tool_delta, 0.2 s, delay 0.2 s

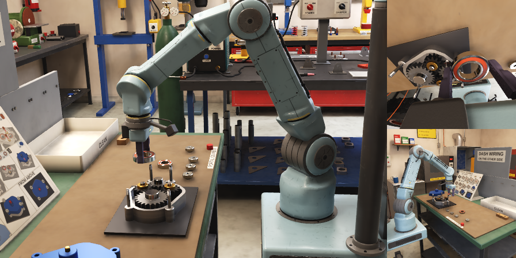R -152 440 1169, -1 100 0, 13 0 99, 61. Base. Camera 563, -1 30 95, 100 3 0

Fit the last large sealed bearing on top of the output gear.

R467405493500500500490 B500500500
